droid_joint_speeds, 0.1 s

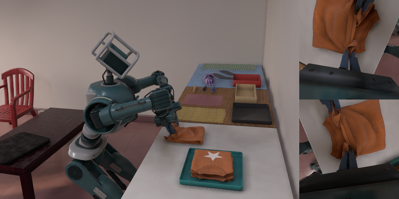R joints 111 13 -106 125 -105 66 31, 347 38 49, 36 20 -91, 93 -11 34, 4. L joints 90 65 -88 142 76 -74 -15, 354 168 49, 32 -22 -92, -94 2 -33, 7. Torso joints 219. Base. Camera 554 -1613 781, -18 93 -31, 98 18 -3

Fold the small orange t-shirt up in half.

[-0.02, 0.04, 0.03, 0.02, 0.05, -0.03, -0.06, 0.84, 0.00, 0.00, 0.00, -0.02, 0.08, -0.02, -0.07, 0.84, 0.000, 0.000, 0.000, 0.00]
